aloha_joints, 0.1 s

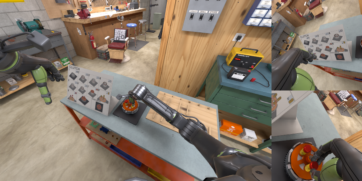R joints 41 19 -44 94 18 -83 41, 563 -98 114, 0 1 -100, 100 3 0, 14, tips 14 33 124, 24 62 125, 7 62 125, -10 40 59, -21 40 53. L joints 103 53 -66 122 81 -101 65, 425 193 426, 0 0 -100, -100 0 0, 96, tips 15 12 123, 21 -106 124, 4 -106 125, -13 -107 122, -28 -104 102. Torso joints 461. Base. Camera 106 -18 656, 72 -17 -67, -22 -97 0
[1.802, 0.922, -1.145, 2.125, 1.408, -1.771, 1.137, 1.00, 0.015, 0.012, 0.123, 0.021, -0.106, 0.124, 0.004, -0.106, 0.125, -0.013, -0.107, 0.122, -0.028, -0.104, 0.102, 0.723, 0.330, -0.762, 1.632, 0.310, -1.446, 0.722, 0.14, 0.014, 0.033, 0.124, 0.024, 0.062, 0.125, 0.007, 0.062, 0.125, -0.010, 0.040, 0.059, -0.021, 0.040, 0.053, 0.461, 0.000, 0.000, 0.000]

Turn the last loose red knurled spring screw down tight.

[1.802, 0.922, -1.145, 2.127, 1.408, -1.771, 1.138, 1.00, 0.015, 0.012, 0.123, 0.021, -0.106, 0.124, 0.004, -0.106, 0.125, -0.013, -0.107, 0.122, -0.028, -0.104, 0.102, 0.729, 0.169, -0.755, 1.545, 0.017, -1.705, 1.109, 0.00, 0.017, 0.051, 0.118, 0.021, 0.050, 0.121, 0.006, 0.054, 0.121, -0.010, 0.041, 0.057, -0.021, 0.041, 0.051, 0.461, 0.000, 0.000, 0.000]
